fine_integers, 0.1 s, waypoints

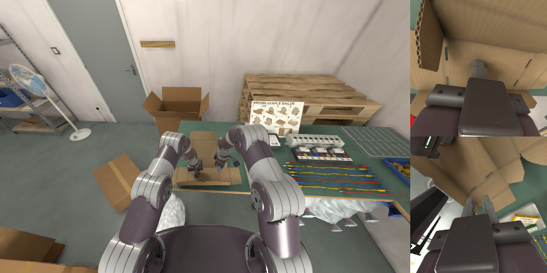R 486 -95 114, -1 2 -100, 86 -51 -2, 24. L 515 48 16, 9 -16 -98, 2 -99 16, 0. Base. Camera 23 0 844, 71 0 -70, 0 -100 0
48584,-9525,11419,-27116,-15457,-74,2358,51499,4792,1595,29744,422,1341,0,0,0,0

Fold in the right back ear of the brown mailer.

53962,-15082,10429,-26524,-13171,-2741,2358,51606,4826,975,29711,376,1459,0,59,80,1
